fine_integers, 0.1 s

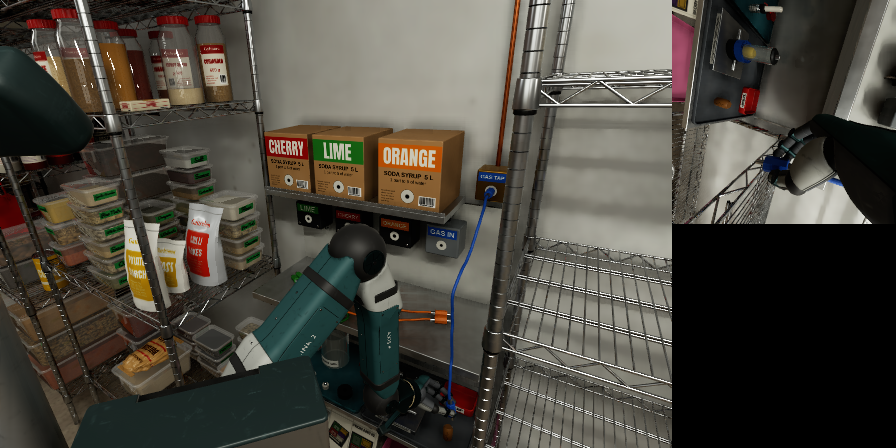R 176 -486 752, -37 -74 -56, 91 -42 -4, 15, tips 15 32 124, 24 62 125, 7 62 125. Base. Camera -401 -64 1513, 90 -24 -37, -28 -96 -4
17629,-48567,75171,20212,13239,-11122,1486,1460,3198,12423,2411,6188,12499,704,6179,12525,0,0,0

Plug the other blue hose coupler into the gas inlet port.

17397,-48249,77455,19228,11651,-11231,53,1663,5298,11723,2239,5242,12203,618,5140,12049,-10,-1,-2
